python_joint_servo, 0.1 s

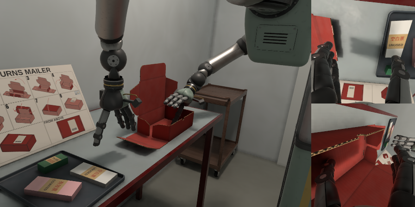R joints 49 55 -92 111 -18 3 31, 411 -36 78, 13 81 -57, -14 59 80, 126, tips 0 -74 145, 23 74 146, 0 74 147, -23 75 147. L joints 95 59 -121 112 -62 -6 49, 442 320 101, 1 -4 -100, 2 100 -4, 126, tips 0 76 145, 23 -74 147, 0 -74 147, -23 -73 149. Torso joints 819. Base. Camera -17 865 407, 48 -83 -28, -86 -51 6
right.servo_j([0.847, 0.959, -1.603, 1.941, -0.322, 0.051, 0.538])
right.gripper.move(0.126)
right.move_thumb(0.000, -0.074, 0.145)
right.move_index(0.023, 0.074, 0.146)
right.move_middle(0.000, 0.074, 0.147)
right.move_ring(-0.023, 0.075, 0.147)
left.servo_j([1.664, 1.030, -2.119, 1.947, -1.083, -0.103, 0.856])
left.gripper.move(0.126)
left.move_thumb(0.000, 0.076, 0.145)
left.move_index(0.023, -0.074, 0.147)
left.move_middle(0.000, -0.074, 0.147)
left.move_ring(-0.023, -0.073, 0.149)
torso.move(0.819)
base.move(0.000, 0.000, 0.000)

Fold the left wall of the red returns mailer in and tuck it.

right.servo_j([0.822, 0.947, -1.608, 1.898, -0.296, 0.103, 0.523])
right.move_thumb(0.000, -0.090, 0.137)
left.servo_j([1.650, 1.087, -2.077, 1.952, -1.014, 0.005, 0.807])
left.move_ring(-0.023, -0.077, 0.146)
torso.move(0.818)
